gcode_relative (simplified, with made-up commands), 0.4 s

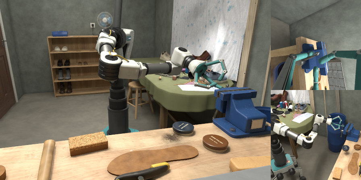R 751 -396 988, 80 -50 -35, -16 -73 66, 17, tips 0 -13 204, 13 7 146, -14 8 146. Base. Camera 748 -1262 1237, -41 86 -31, 90 43 0

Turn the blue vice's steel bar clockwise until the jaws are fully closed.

G91 G1 X-35.9 Y-30.1 Z-35.3 A0.0 B0.0 C0.0 S8.3
M100 (thumb) 0.0 8.2 -3.1
